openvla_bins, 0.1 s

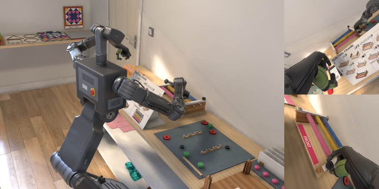R 271 55 2035, -6 90 44, 51 -35 79, 4, tips 2 33 125, 28 60 125, 7 45 70, -10 41 62, -22 41 56. L -136 -248 2054, -5 90 43, -89 15 -42, 16, tips 17 -26 107, 17 -69 108, 6 -44 74, -10 -40 66, -22 -39 60. Base. Camera 1857, 6 -90 -44

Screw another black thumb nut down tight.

128 128 128 128 128 128 0 129 128 128 126 129 128 128 128 128 128 128 128 128 128 128 128 128 128 128 128 128 42 128 128 128 128 128 128 128 128 128 128 128 128 128 128 128 128 128 128
